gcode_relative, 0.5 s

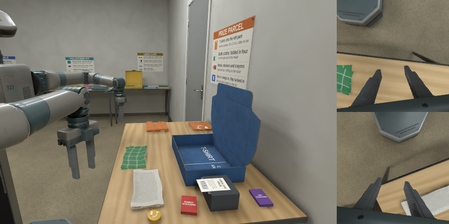R 443 -258 932, 0 0 -100, 50 86 0, 59. L 493 443 903, 0 0 -100, -26 97 0, 60. Base. Camera 655 -872 1302, 13 96 -26, 99 -14 1

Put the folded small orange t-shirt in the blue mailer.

T1 G91 G1 X-0.1 Y-0.1 Z0.0
T2 G91 G1 X-0.1 Y-0.2 Z0.1
M100 (base) 35.9 4.5 -0.1
